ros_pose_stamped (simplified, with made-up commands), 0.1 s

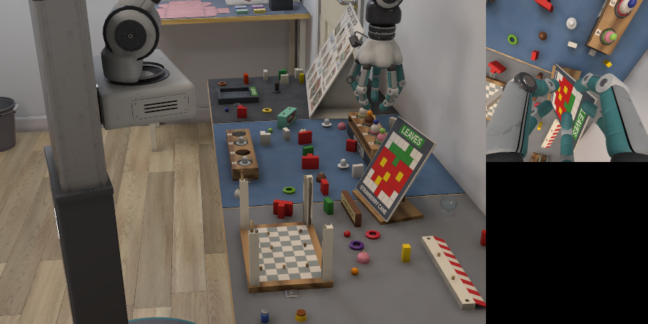R 585 -150 228, -3 1 -100, 69 -72 -3, 46, tips 0 -31 146, 30 -10 146, 18 25 146, -18 25 147, -29 -10 147. Base. Camera -185 -1430 756, 29 86 -42, 94 -34 -3
pose: {position: {x: 0.5847, y: -0.1498, z: 0.2282}, orientation: {x: -0.928, y: -0.371, z: 0.013, w: 0.011}}
gripper: {position: 0.0460}
thumb: {thumb_x: 0.0000, thumb_y: -0.0309, thumb_z: 0.1463}
index: {index_x: 0.0296, index_y: -0.0095, index_z: 0.1463}
middle: {middle_x: 0.0182, middle_y: 0.0253, middle_z: 0.1464}
ring: {ring_x: -0.0184, ring_y: 0.0247, ring_z: 0.1466}
little: {little_x: -0.0293, little_y: -0.0096, little_z: 0.1468}
base: {forward: 0.0000, left: 0.0000, turn_left: 0.000}

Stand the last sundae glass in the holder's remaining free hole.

pose: {position: {x: 0.6131, y: -0.1972, z: 0.2336}, orientation: {x: -0.932, y: -0.363, z: 0.008, w: 0.005}}
gripper: {position: 0.0463}
thumb: {thumb_x: 0.0000, thumb_y: -0.0312, thumb_z: 0.1463}
index: {index_x: 0.0295, index_y: -0.0095, index_z: 0.1466}
middle: {middle_x: 0.0188, middle_y: 0.0259, middle_z: 0.1466}
ring: {ring_x: -0.0184, ring_y: 0.0246, ring_z: 0.1466}
little: {little_x: -0.0292, little_y: -0.0097, little_z: 0.1468}
